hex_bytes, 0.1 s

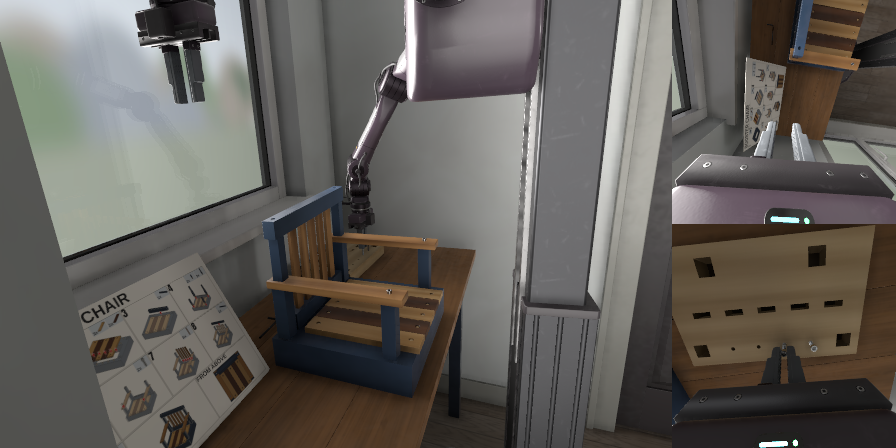R 60 470 1308, 0 100 0, 47 0 89, 8. L -226 -33 642, 0 100 0, 93 0 -36, 22. Base. Camera 546, -2 29 96, 100 7 0

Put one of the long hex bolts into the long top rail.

7FC80077C800800800FFF800800800800800800CB9800800800
